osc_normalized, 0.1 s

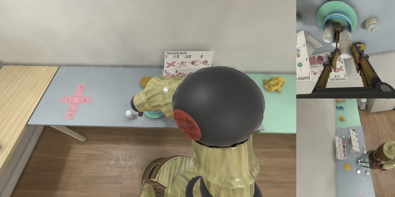R 459 354 1067, 62 2 -79, -3 100 0, 43. Base. Camera 40 219 1779, 49 17 -85, 33 -94 0

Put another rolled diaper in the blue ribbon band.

[-0.001, 0.001, -0.088, 0.000, 0.000, 0.000, 0.49, 0.000, 0.000, 0.000]
